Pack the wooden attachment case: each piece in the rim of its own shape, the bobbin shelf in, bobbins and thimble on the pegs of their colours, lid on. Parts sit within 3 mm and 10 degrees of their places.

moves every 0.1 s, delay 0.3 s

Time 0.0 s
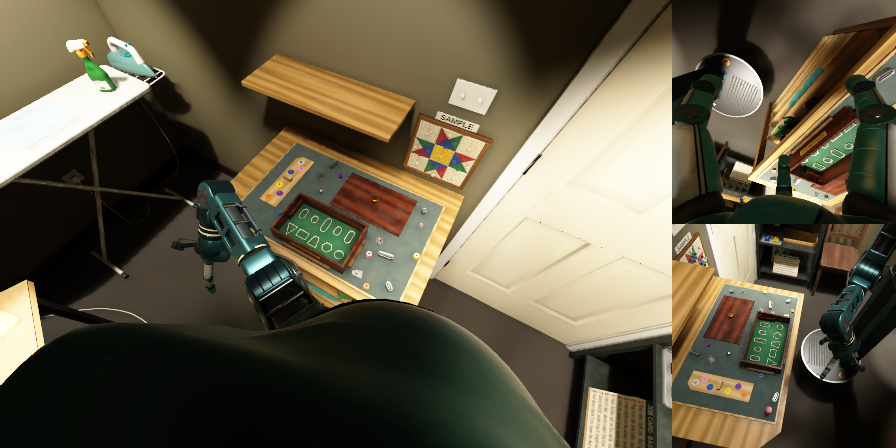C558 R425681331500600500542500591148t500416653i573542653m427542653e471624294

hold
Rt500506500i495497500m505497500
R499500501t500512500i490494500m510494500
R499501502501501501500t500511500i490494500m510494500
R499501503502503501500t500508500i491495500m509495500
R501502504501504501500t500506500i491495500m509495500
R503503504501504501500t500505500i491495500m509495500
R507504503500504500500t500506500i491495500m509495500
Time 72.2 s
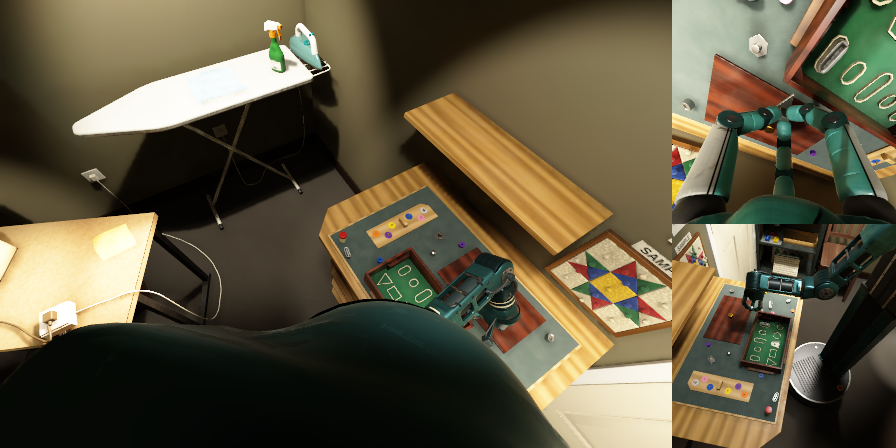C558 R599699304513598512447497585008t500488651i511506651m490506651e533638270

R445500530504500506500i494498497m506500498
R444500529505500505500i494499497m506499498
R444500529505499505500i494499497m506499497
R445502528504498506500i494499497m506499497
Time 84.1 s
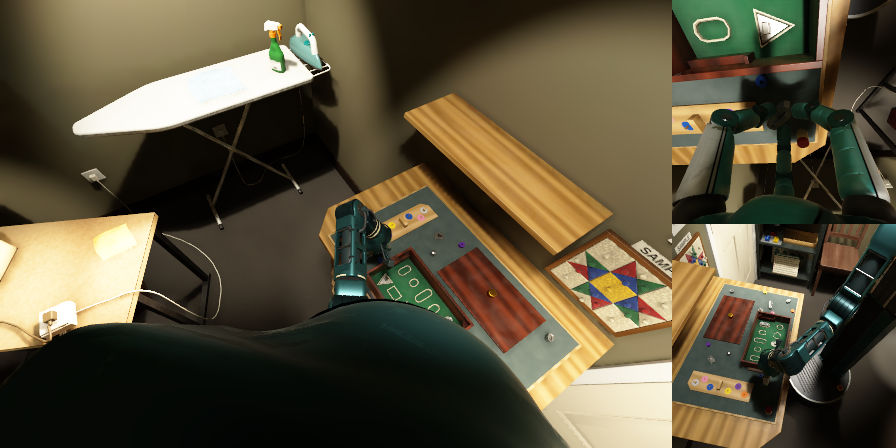C558 R529702351500600509402499518021t500481652i516509651m484509651e507638284

R530520490501523501500i497494498m502495498
R515532494501512500500i497494498m502496499
R505529498i497494498m502496499
R501518500500501499500i497494498m502495499
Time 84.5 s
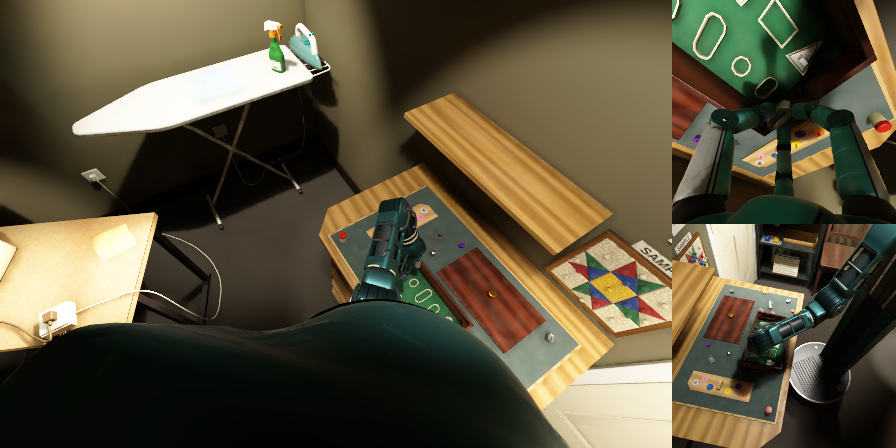C558 R552703344503599511430494572021t500480652i516509652m484509651e518634288

R500508500i497494498m502495498
R500503500i498495498m501496498
Rt500505498i499496499m500497499
Ri499496499m500497500
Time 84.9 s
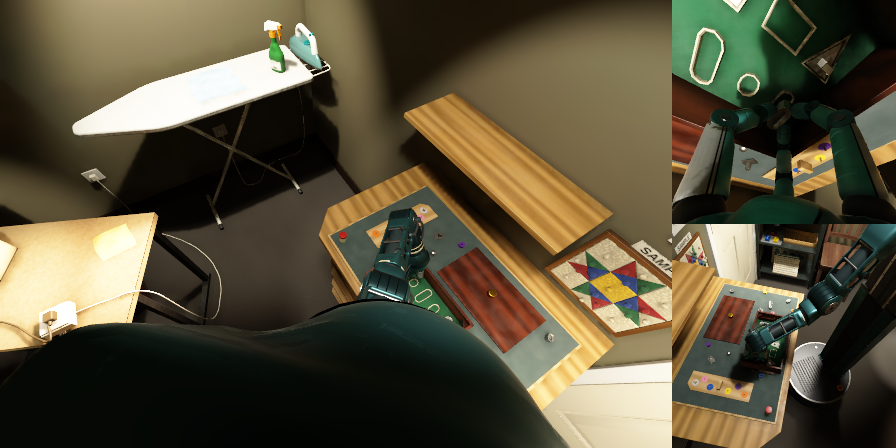C558 R556715342504599511439493579021t500480652i516509652m484509652e522631292

Rt500506498i499496499m500497500
Rt500507497i499496499m500497499
Ri499496499m501497499
Ri499496499m501497499
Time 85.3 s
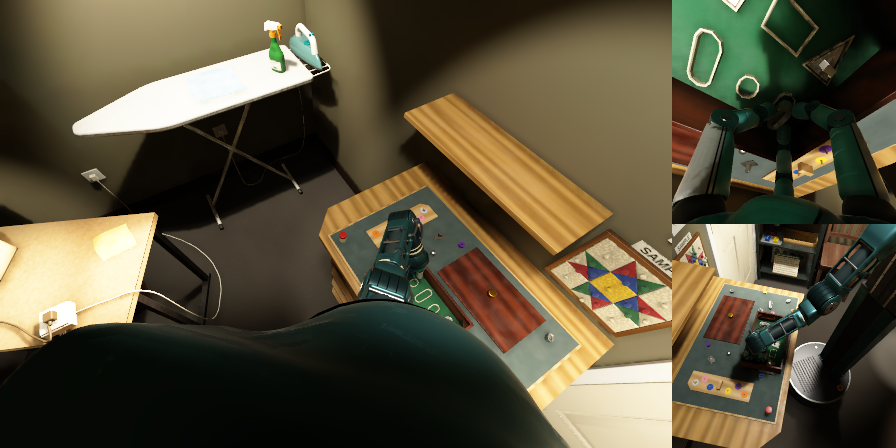C558 R556715342504599511439494579022t500480652i516510652m484509652e522631293

Ri499496499m501497500
Ri499496499m500497500
Ri499496499m501497499
Ri499496499m501497499
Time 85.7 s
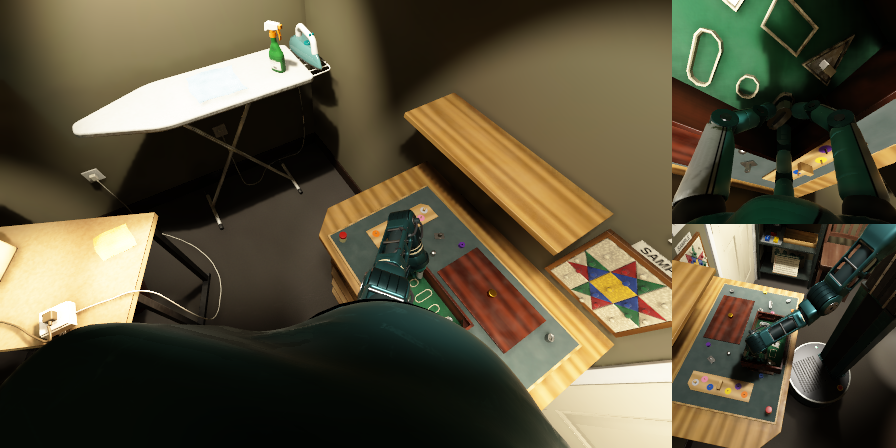C558 R556715342504599511439494579022t500481652i517510652m484509652e522631293

Ri499496499m501497499
Rt500506498i499496499m501497499
Ri499496499m501497499
Ri499496499m500497499
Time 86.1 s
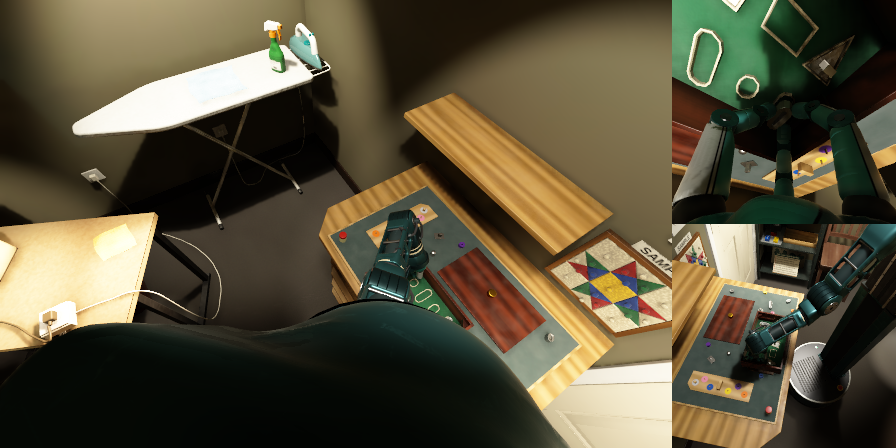C558 R556715342504599511439494579022t500481652i517510652m484509652e522631293

Rt500507497i499496499m500497499
Ri499496499m500497499
R499501500501500500500i499496499m501497499
R499503499502499500500t500506497i499496498m501497499
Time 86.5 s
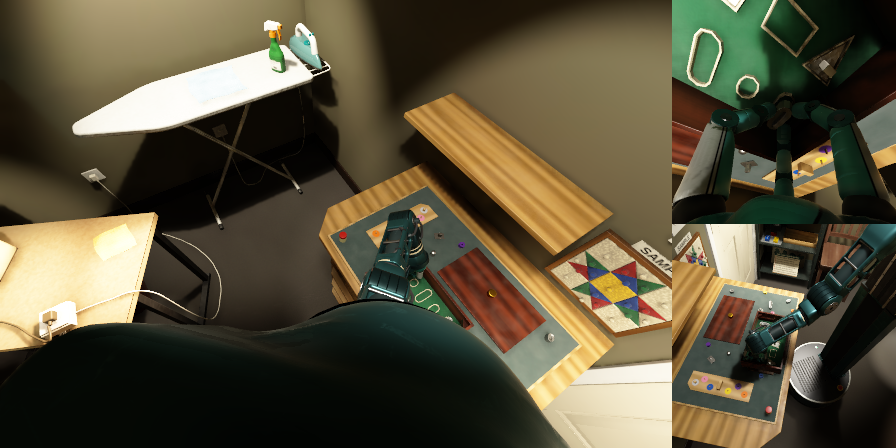C558 R556715342504599511439494579022t500480652i517510652m484509652e522631293

R499505499i499496498m501497499
R500505500i498496499m501497500
R500505501i499496499m500497499
R500504501i499496499m501497499
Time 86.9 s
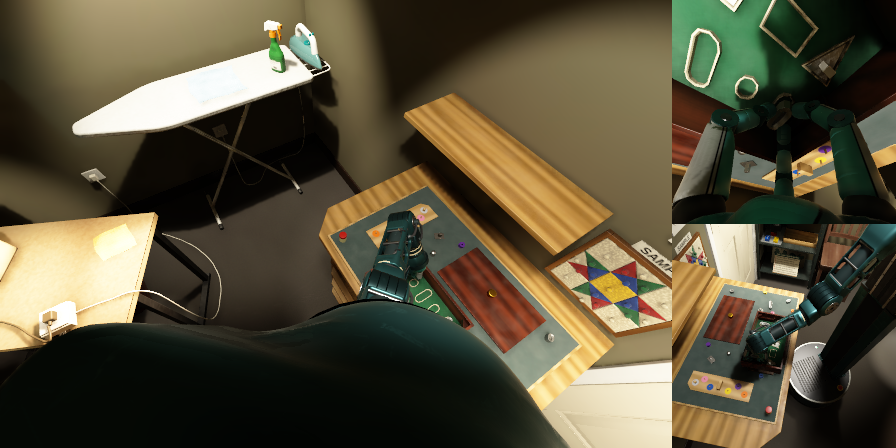C558 R556716342504599513438493578022t500481652i517510652m484510652e521631292

R500503500i498496499m501497499
Ri498496499m501497500
Ri498496499m501497500
Rt500506498i498496499m501496499
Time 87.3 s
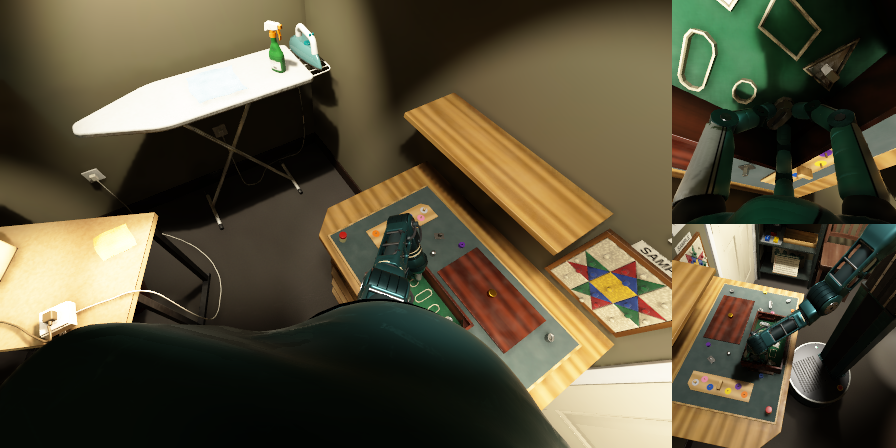C558 R556718342504599513438492578022t500481652i517510652m484510651e522631293

Ri498496499m501496499
Ri498496499m501496499
Rt500505498i498497499m501497499
Rt500502500i499499500m500499500
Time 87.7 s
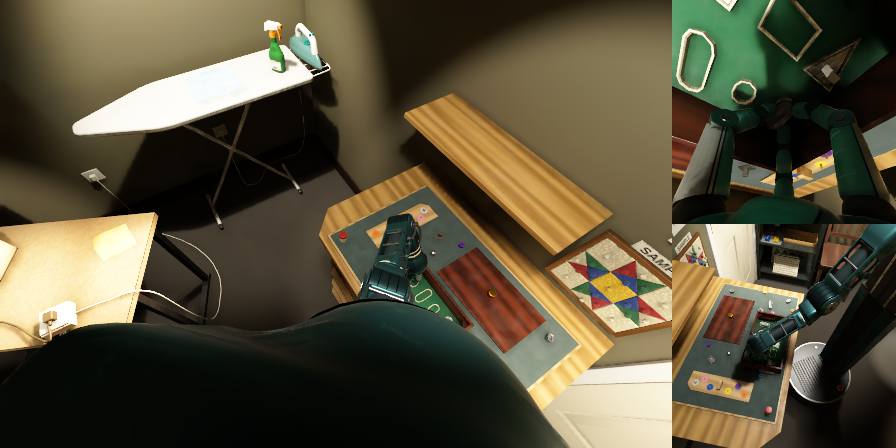C558 R556718342504599513438492578022t500481652i517510652m483510652e522630293

R500501500t500499500i501500500m499500500
Rt500499500i501501500m499501500
R500499500t500498500i502501500m498501500
R500493500t500497500i502501500m498501500
R501486498500501500500t500495500i504502500m495503500
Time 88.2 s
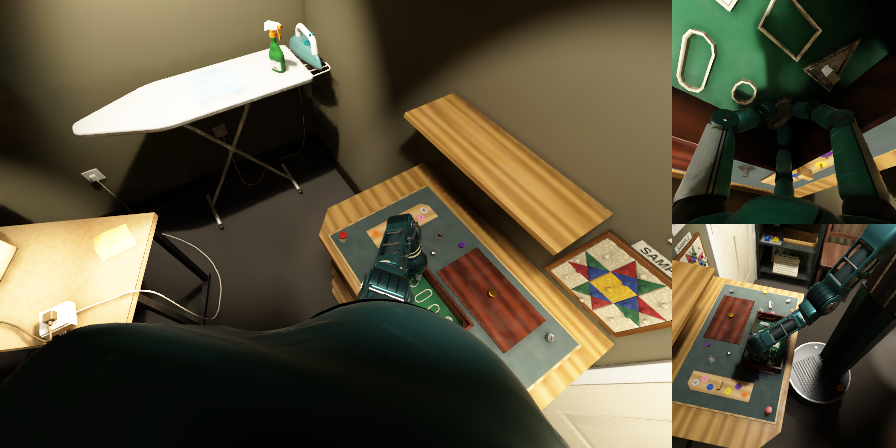C558 R556718342504599513438492578023t500480652i517510652m483510652e522630293

R506473491500504501500t500495500i504502500
R511464481500507501500
R519469468501512501500i502501500
R526481456501516501500
